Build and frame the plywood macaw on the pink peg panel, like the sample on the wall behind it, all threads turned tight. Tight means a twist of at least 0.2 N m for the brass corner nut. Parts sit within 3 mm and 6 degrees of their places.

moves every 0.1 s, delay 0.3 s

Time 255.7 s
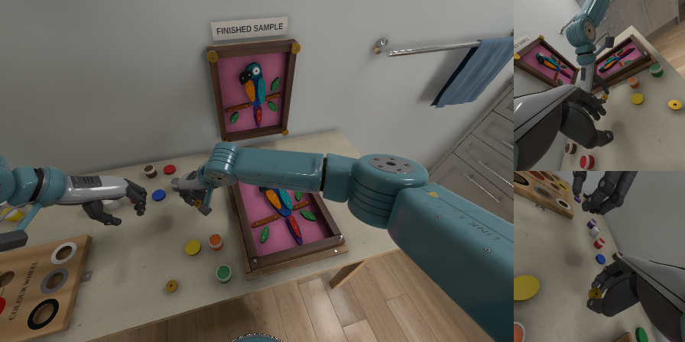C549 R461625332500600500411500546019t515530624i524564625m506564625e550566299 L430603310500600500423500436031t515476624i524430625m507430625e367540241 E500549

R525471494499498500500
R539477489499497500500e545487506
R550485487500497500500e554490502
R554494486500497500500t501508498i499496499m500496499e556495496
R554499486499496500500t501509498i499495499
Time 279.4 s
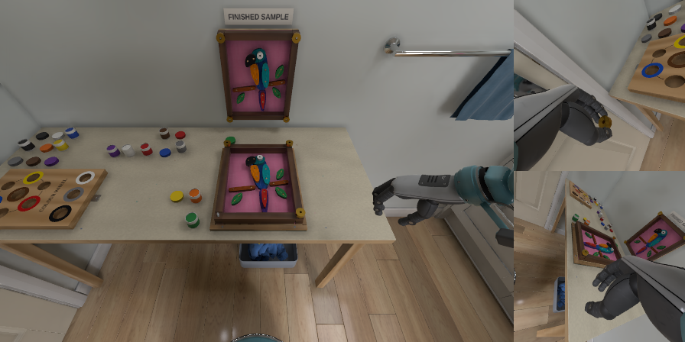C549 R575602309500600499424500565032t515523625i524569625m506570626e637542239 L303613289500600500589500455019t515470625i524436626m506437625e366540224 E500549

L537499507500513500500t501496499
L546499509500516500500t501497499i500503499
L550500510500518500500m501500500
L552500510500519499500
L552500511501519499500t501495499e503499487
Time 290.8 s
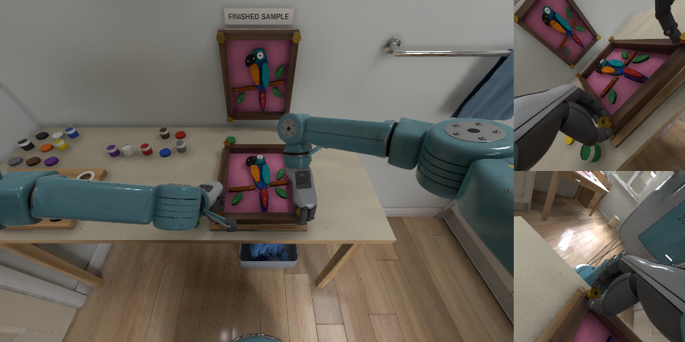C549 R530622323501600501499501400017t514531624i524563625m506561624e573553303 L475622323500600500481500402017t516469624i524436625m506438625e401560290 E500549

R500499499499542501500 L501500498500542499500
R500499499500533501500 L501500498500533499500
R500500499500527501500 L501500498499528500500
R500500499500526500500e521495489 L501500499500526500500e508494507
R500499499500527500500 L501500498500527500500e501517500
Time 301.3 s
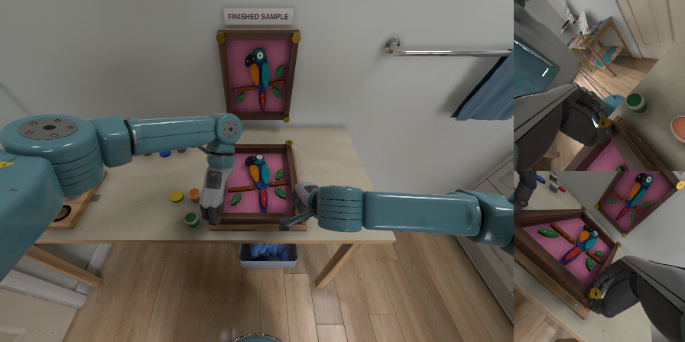C549 R530622323499600501497499600018t515529624i524562626m506562625e604569285 L475622322501600499515501599017t515471624i524438625m506439624e433552304 E500549

Rt500499500i500501500m500501500 Lt500501500i500499500m500499500
R500500500t500499500i500502500m500502500 L499500500t500501500i500498500m500498500
Rt501498500i500502500m500503500 Lt500501500i500498500m500498500
Rt501498500i500503500m500503500 Lt500502500i500497500m500497500
Rt501496500i500506500m500505500 Lt500504500i500496500m500496500
Rt500497500
Rt500499500i500503499 Lt500501500i500497500m500497500
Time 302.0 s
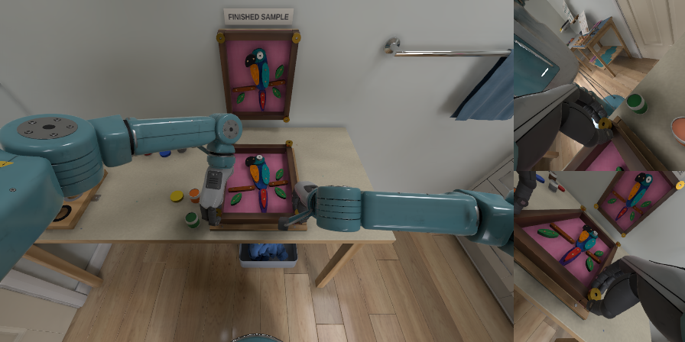C549 R530622323500600501497499600022t514527624i524564626m506564625e603569285 L475622323500600500515500599022t515473625i524436625m506437624e433551304 E500549

Rm501501500 Lm500498501
R500500500500489500500 L500500500500490500500m500498501
R500500500499468500500 L500500500500469500500e478500496
R500500499499452500500 L500500500500452500500
R500500499500447500500e524470491 L500500500500447500500e456500489
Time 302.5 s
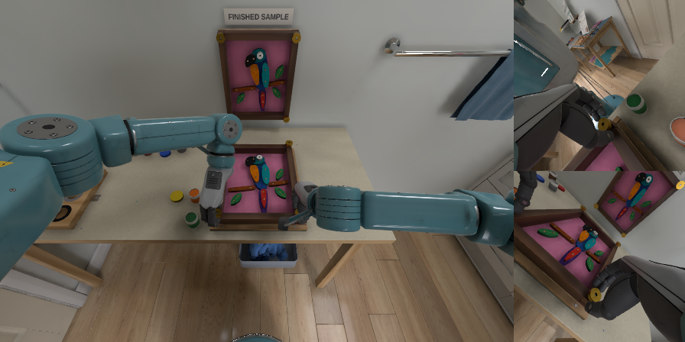C549 R530622323500600501498499600030t515524624i524569625m506569625e603569285 L475622323500600500515500599030t515476625i524431625m506432625e433551304 E500549

R500500500500449500500 L500500500500449499500
R501499501500455501500 L500500501500454499500
R500499501500460501500 L500500500500459499500e464497485
R500499502500462501500 L500500500500462500500
R500499502500463500500 L500499500500463500500
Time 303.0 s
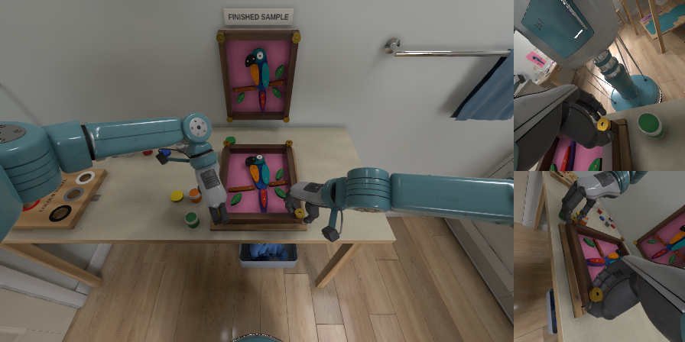C549 R530623322501600500429501570030t515524624i524570625m507569625e614557282 L475622323500600500442499582030t515476625i524431625m506431625e415552300 E500549

R500499501500462500500e488509508 L499500500500462499500
R499499499500461501500 L500500500500462499500
R499500498499463501500 L500500500500465500500e485482491
R499500500500467500500 L500500500500468500500
R500500500500470500500 L500500500500470500500
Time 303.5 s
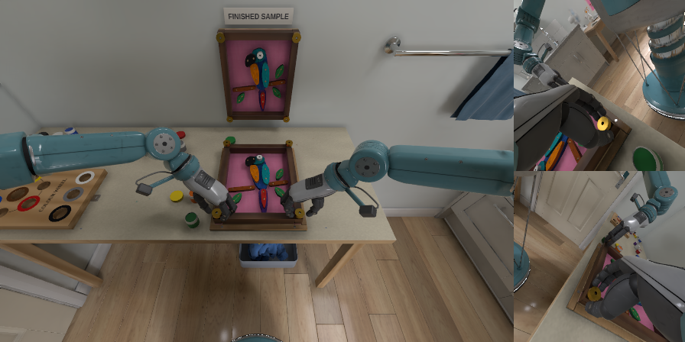C549 R530622323501600501400501508030t515524624i524570625m507569625e610552286 L475622323500600500403500524030t515476625i524431625m506431625e399549292 E500549

R500500500500472500500 L500500499499471499500e495492497
R500500500500472500500 L501500499499472499500
R500500500501470499500 L500500500500470500500
R500500500501464499500 L500500501500464500500
R500500500500457500500e462497517 L500500501501456500500
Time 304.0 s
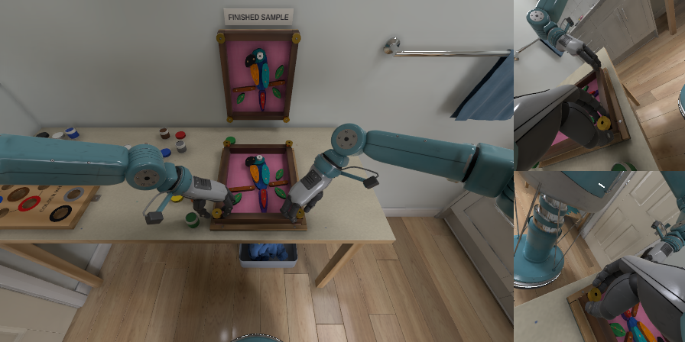C549 R530622323500600500413499450030t515524624i524570625m507569625e600557292 L475622323500600500406500467030t515476625i524431625m506431625e394541289 E500549

R500500501500451500500e456492518 L500500502501449500500
R500500501500447499500 L500499502501446500500
R500500500501445499500e458492511 L501499501501444500500e533527516
R500501499501444499500 L501500500501444500500
R500500500500444500500 L501500500500444500500e546525517
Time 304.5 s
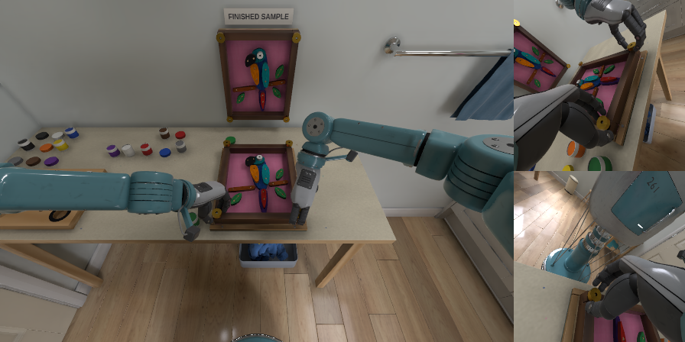C549 R530622323499600500466500406030t515524624i524570625m507569625e583556300 L475622322500600499450499413030t515476625i524431625m506431625e393554286 E500549

R500501500500453500500 L500501500500452501500
R500500501500474499500 L500500500500473502500
R500500500500492499500
hold
hold
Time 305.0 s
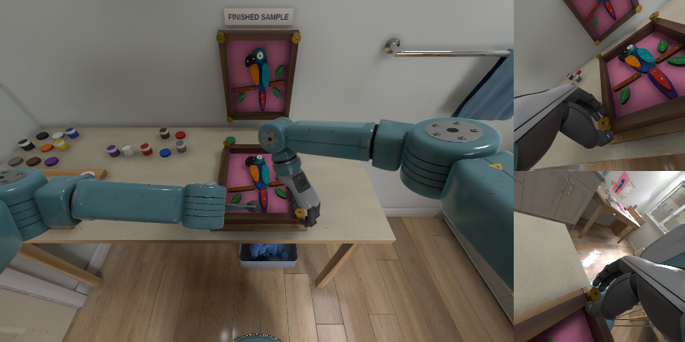C549 R530623323499600500559500419030t515524624i524570625m507569625e567553304 L475622323501600500544500410030t515476625i524431625m506431625e413568293 E500549

hold
Rt500502500m500499500 Lt500497500i500502500m500502500
Rt500506500i500496500m500496500 Lt500494500i500505500m500505500
Lm500505500
Rt500505500i500496500m500496500 Lt500495500i500505500m500505500
Rt500500499i500496500m500496500 Lt500498500i500501500m500501500
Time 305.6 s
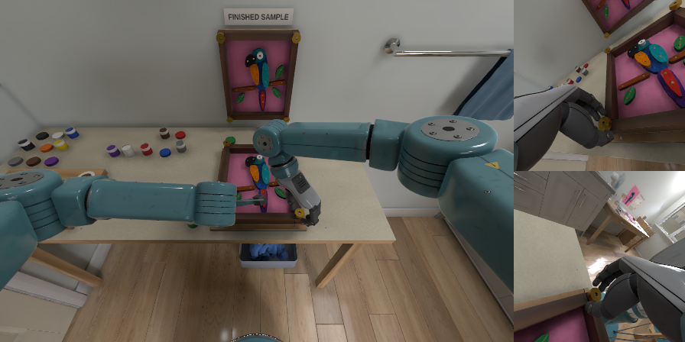C549 R530623323500600500564500424030t515524624i524570625m507569625e566552304 L475622323500600500550500413029t515475625i524431625m506431625e415569294 E500549

Ri500496500m500496500 Lt501491498i499503499m500503499
Ri500496500m499500500 Lt501484495i499506498m500506497
Rt501507499i499500500m500499499 Lt501482494i499508498m500507497
Rt501515497i499497499m500496498 L500500500t501482494i499510497m499509497
Rt502516496i499496498m500494497
R500500500500501500500t501514496m499494498 L500500500500501500500
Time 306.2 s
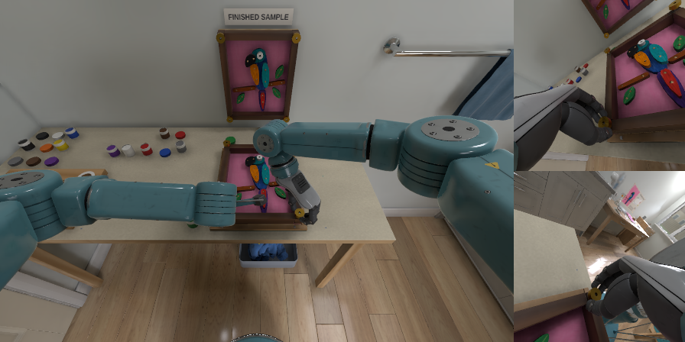C549 R530623323500600500564500423021t515527624i524563625m506563625e566552304 L475622323500600500550500413018t515469624i524436625m506437625e415569294 E500549

R500500499500518500500t501512497e505500500 L500500501500518499500m500507497
R500500499500540500500t501513497i499495499 L499500501500540499500
R500500500500552500500t501515496i499494499m500493498 L499500500500552500500e456474486
R501500500500555501500t502517495i499493498m500493497 L500500500500556500500
R501500499500556501500t501516495i499494498e540505491 L500500500500556500500
R500500499500556501500t501512497i499496499m500494498 L500500499500556500500
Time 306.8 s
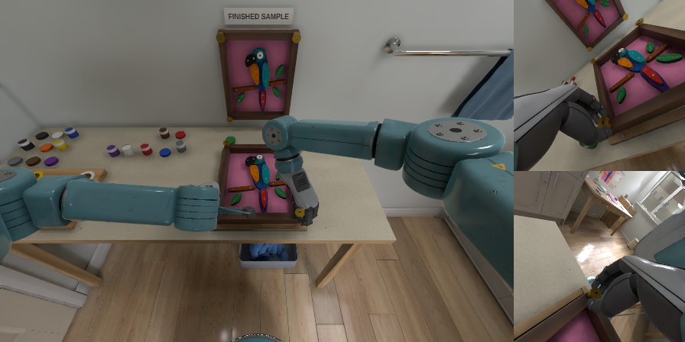C549 R530622323500600500532500405018t515530624i524563625m506563625e568553304 L475622323500600500515500401016t515469624i525437625m506439625e408565292 E500549

R500500500500552500500t501514496i499495499m500494498 L500500499499553500500e483468495
R500500500500546500500t502516495i499494498m500493497e540501484 L500500499499548499500
R500500500499538501500t502517495 L500500499499539499500
R500500499500531501500t501515495 L500500499500531499500
R500500499500527501500t501511497i499496499m500495498 L500500499500526500500
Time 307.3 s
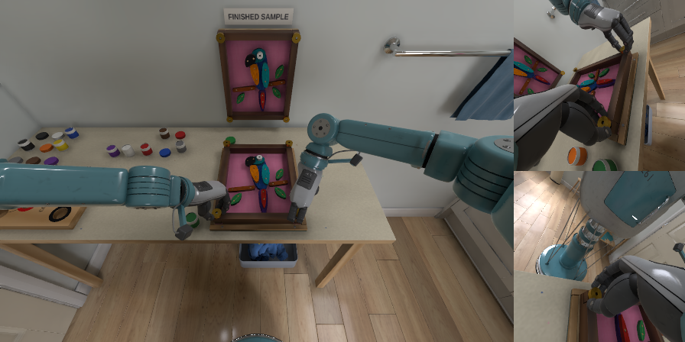C549 R530622323501600501440501420018t515530624i524563625m506563625e588556298 L475622322499600500426499432016t515469624i525437625m506438625e392551286 E500549

R499499500500526500500e520495489 L500500500500526500500e506501505
R499499500500526500500 L501500500500527500500e501521500
R499500500500527500500 L500500499500528500500
R500500500500531501500 L500500499500532500500
R500500500500536500500t502514496m499494498e518488488 L500500499500537500500
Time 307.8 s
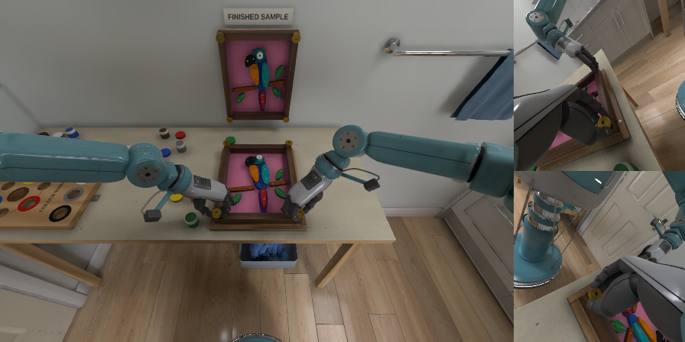C549 R530622323500600500407501464019t515530624i524563625m507563625e602555291 L475622323500600500402500480016t515469624i525437625m506438625e395540290 E500549

R500500500500539500500t502512497m499495498 L500500499500539499500
R500500500500538500500t502514496m499494497e513497489 L500500499500538500500
R500500500500537501500t502515495i499494498m500493497 L500500499500537500500
R500500500500538501500t502517495m500492497 L500499499500538501500
R499500500500541500500i499493498 L500500499500541501500t503484495
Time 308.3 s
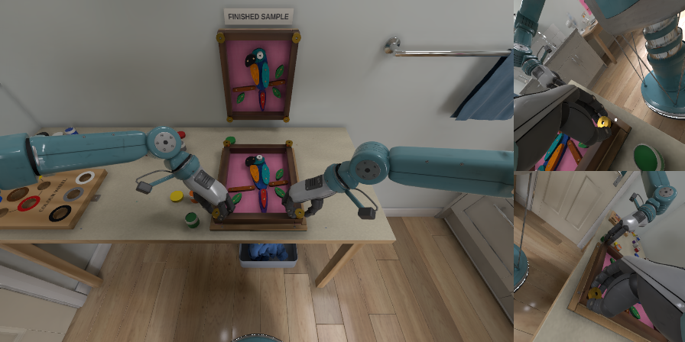C549 R530623322501600500403501524018t515530624i524563625m506563625e611550285 L475622323501600500409501541016t515469624i525437625m506438625e401551293 E500549

R500500501500547500500i499494498 L500500499501547501500e542498516
R500500501501552500500 L500500498501552501500
R500500501501555500500 L499499499501555501500e545492512
R500499501501548500500 L499499499500547501500i498507498m501505498
R500499501501528500500 L499499500500527501500
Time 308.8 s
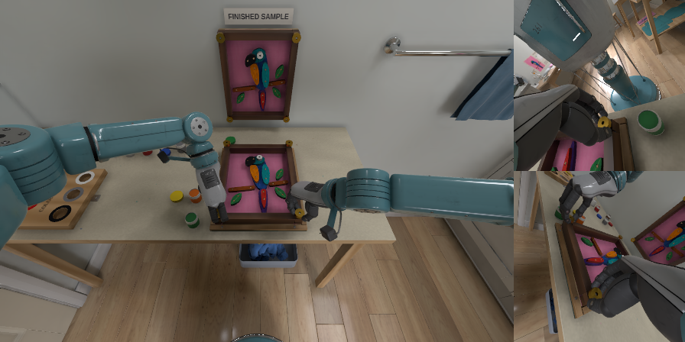C549 R530623322500600499446501584018t515530624i524562625m506563625e613559281 L475622323501600500462500593016t515469624i525438625m506438625e418553300 E500549

Rt502515495i499495498 Lt501483495
Rt501512497i499496499m500494498
Rt501514496m500493497 Lt501484495
Rt501509498i500497499m500496498 Lt500490498i499504499m500503499
Rt500502500i500499500m500499500 Lt500498500i500501500m500501500
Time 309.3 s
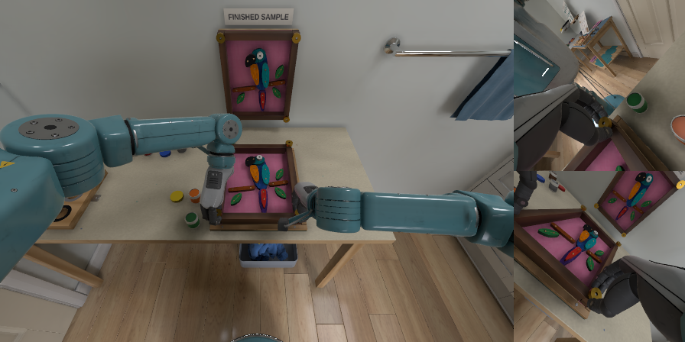C549 R530623322500600501498499600018t515530624i524562625m506563625e603569285 L475622323501600499515501599017t516470624i524438625m507439625e433552304 E500549

Rt500499500i500501500m500501500 L499500500501500501500t500501500i500499500m500499500
Rt500499500i500502500m500502500 L498500500t500501500i500498500m500498500
Rt501499500i500503500m500502500 Lt500501500i500498500m500497500
Rt501499500i500503500m500503500 Lt500502500i500497500m500497500
Rt500498499m500503500 Lt500504499i500496500m500494500
Rt500498499 Lt500503499i500496500
Lt500501500m500497500
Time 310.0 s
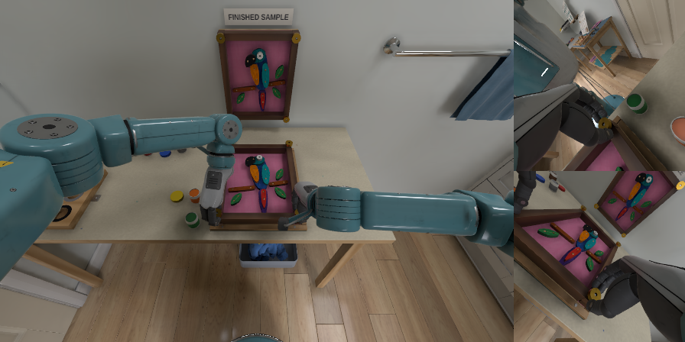C549 R530623323500600501497499600024t515527625i524565625m507565625e603569285 L475622323500600500515500599023t516473625i524435625m506436625e433551304 E500549

Rt500499500i500501500m500501500
R500500500500492500500i500502500 L500500500500492500500
R500501500499471500500m500501500 L500500500500471500500e480500497
R500501500499453500500 L500500500500453500500
R500500500500446500500i500501500 L500500500500447500500e457500490
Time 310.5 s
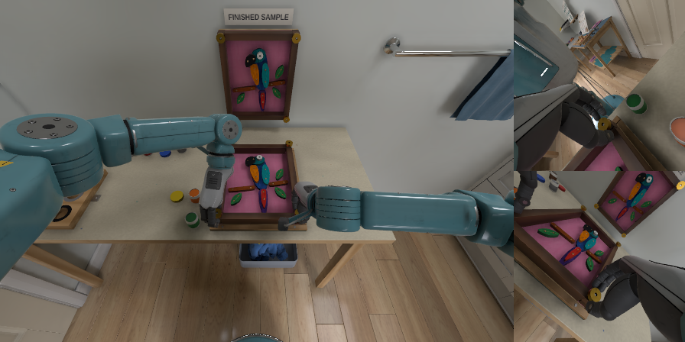C549 R530623323500600501496499600028t515525624i524567625m507568625e603569285 L475622323500600500514500599030t516476625i524431625m507431625e433551304 E500549

R500499499500448500500 L500500500500449500500t499500500
R500499500500454501500e507470504 L500500500500454500500
R500499501500459501500 L500500500500459499500
R501499502500463501500 L500500500500462499500e468495485
R500499501500463500500 L500500500500463499500
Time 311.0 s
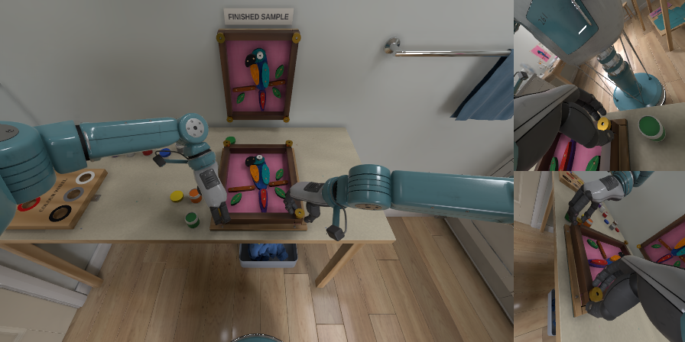C549 R530623322501600500424501565030t515524624i524569625m507569625e614558281 L475622323499600500437499578030t515476625i524431625m507431625e416551300 E500549

R500499501500462500500e488509509 L500500500500462500500
R499499500499461501500 L500500500500461500500
R499500499499464501500 L500500500500465499500e484483491
R499499499500469501500 L500500500500470499500e492477496
R500500499500472500500 L500500500500473500500
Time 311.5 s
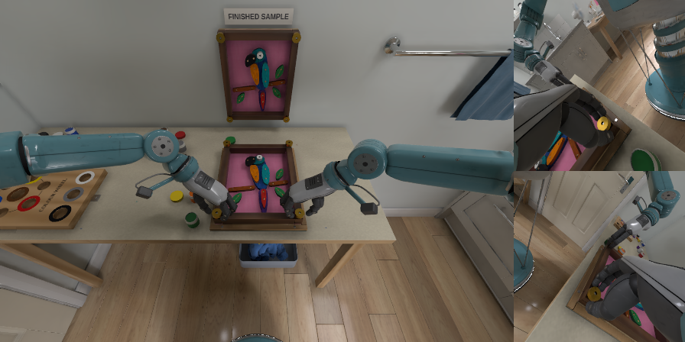C549 R530623323501600500400501502030t515524624i524569625m507569625e611552286 L475622323499600500402499518030t515476625i524431625m507431625e400548292 E500549

R500500500500474500500 L500499500500474500500e498485499
R500500500501474500500 L500500499499474499500
R500500500501474499500 L500501499499474499500
R500500500500469499500 L500500500500469500500
R499500501500462499500 L500500501500461501500
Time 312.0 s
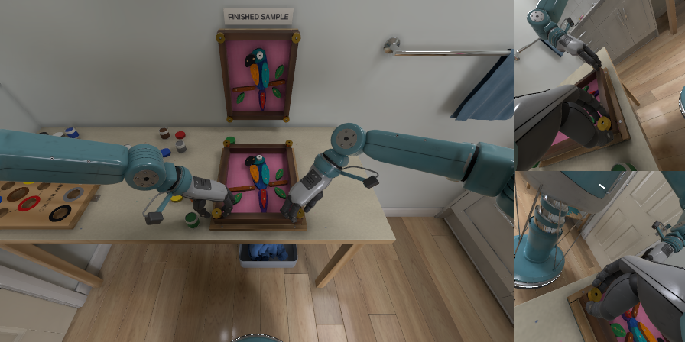C549 R530622323499600500413499450030t515524624i524569625m507569625e601556292 L475622322499600500406500467030t515476625i524431625m507431625e395538290 E500549

R499500501500455500500e459497516 L500500502501453500500
R500501500500449500500e456491516 L500499502501447500500
R500501500501446499500 L501499502501445499500
R500500500501444499500 L501500501501444500500e537527518
R500500500500444499500 L500500500501444501500
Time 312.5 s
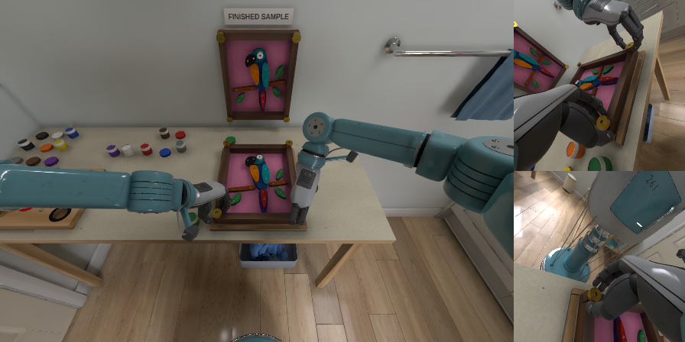C549 R530623323499600500464500407030t515524624i524569625m507569625e586557299 L475623322500600499448499414030t515476625i524431625m507431625e393551286 E500549

R501500500500445500500e475490505 L500500500500445501500
R500500500500461500500 L501500499500460501500
R500500500500482500500 L501500499500482501500
hold
R500500500
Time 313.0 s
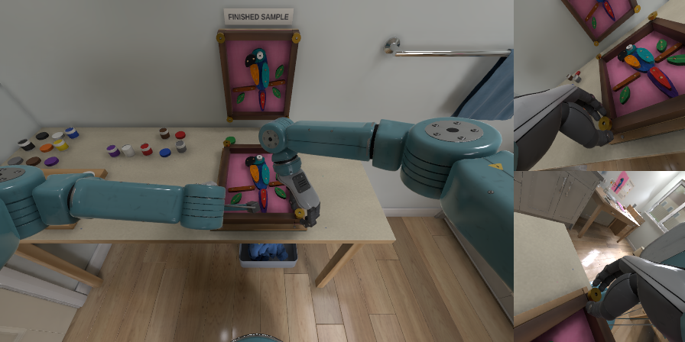C549 R530623323500600500558500419030t515524624i524569625m507569625e567553304 L475622323501600500543500410030t515476625i524431625m507431625e411566293 E500549

Rm500499500 Lt500497500i500501500m500501500
Rt500504500i500496500m500496500 Lt500494500i500505500m500505500
Lt500494500
Rm500495500 Lt500494500i499505500m500505500
Rt500503500i500496500m500495500 Lt500498499i499500500m500501500
Rt500498500 Lt501493498i499502499m500502499
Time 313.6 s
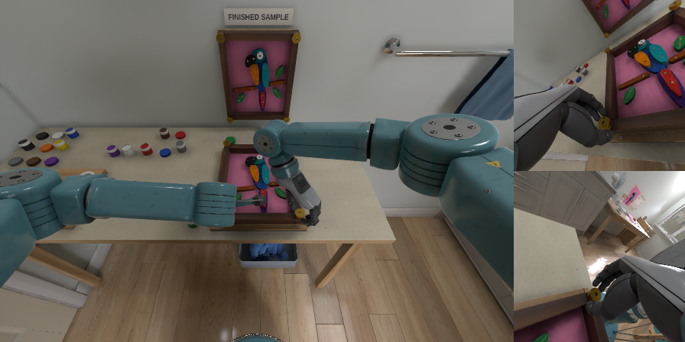C549 R530623323500600500565500424028t515525624i524568625m507568625e566552304 L475622323500600500550500413026t515473625i524432625m507432625e415568294 E500549

Ri500496500m500501500 Lt501489496i499505498m500504498
Rt501505499i499500500m500498499 Lt501486496i499506498m500505498
Rt501513498i499497499m499494498 Lm499505498
Rt502516496i499496498m499492497 Lt501486496i499506499m499506498
R500500500500501500500t501511497m499494497
R500500500500516500500t501512497i499495499m500493498 L500500501500516500500t501484495i499508498m500507497
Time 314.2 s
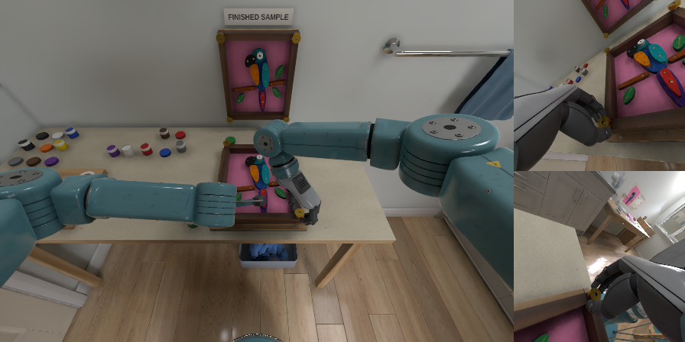C549 R530623323500600500565500424020t515528624i524563625m507563625e566552304 L475622323500600500550500413018t515470624i523436625m507436625e415568294 E500549

R500500500500538500500 L500500501500538500500t501483495e468481493
R500500500500552500500 L499500500500552500500t501482494
R500500500500555500500m500493497e530506495 L500500500500556500500e456473483
R500501500500555500500 L500500500500556500500
R500500500500555500500t501513496i499494498m500492497 L500500500499556499500e470471485
R500500500500552500500t501515496m499491497 L500500499499553499500
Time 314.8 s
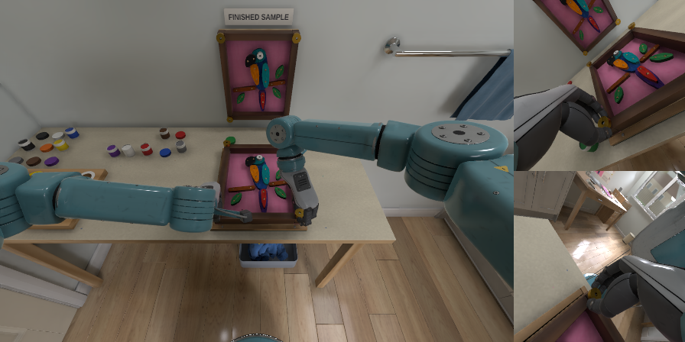C549 R530623323500600500524500403018t515530624i523562625m506563626e571554303 L475623323500600500507500400018t515470624i523437625m506437624e405562292 E500549

R500500500500548501500t501517495i499493498m499490496e541500484 L500500499500548499500e495466502
R500500500500539501500 L500500499500539499500
R500500500500530501500 L501500499500531499500
R500500500500525500500 L500500500500526500500e512480510
R500500500500525500500 L500500501500524500500e506500505
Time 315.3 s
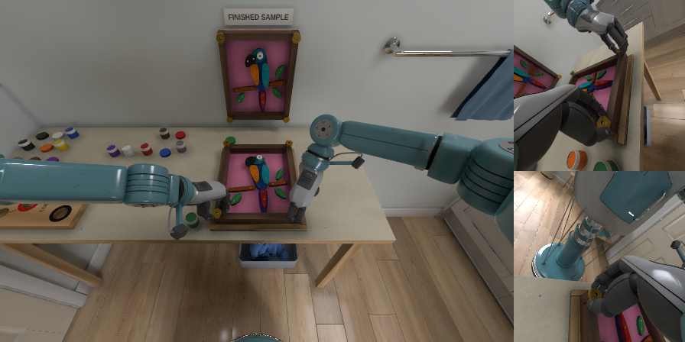C549 R530623323500600501435501424018t515530624i523562625m506562625e592556297 L475623322499600500422499437017t514469624i524437625m506436625e392546287 E500549

R500500500500526500500 L501500500500526500500e499520499
R500500501500527501500 L501499500500527500500
R500500501500529500500e517493489 L501499499500531500500
R501500500500534500500 L501500499500536500500t501484495
R501501501500538500500 L501500499500539500500
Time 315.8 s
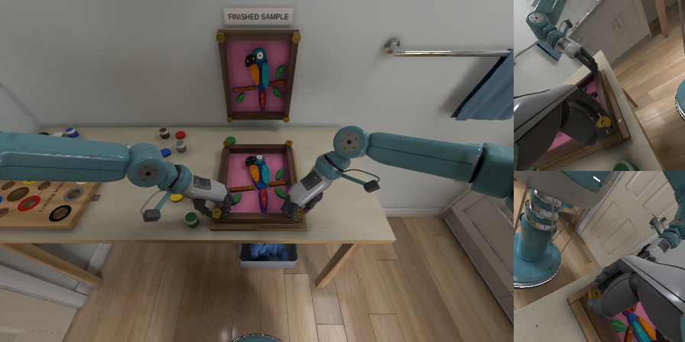C549 R530623323500600501406501466017t515530624i524561625m506562625e604555290 L475622323500600500402500482017t515469624i524437625m506436624e395541290 E500549

R501501500500538500500 L501499499500538500500
R501500500500537500500e511504489 L501499499500537500500
R500501499499538501500t500515495m500491496 L500500499500538500500
R500501500500540501500 L500499499500540501500e536501517
R500501500500545500500 L500499499500545501500
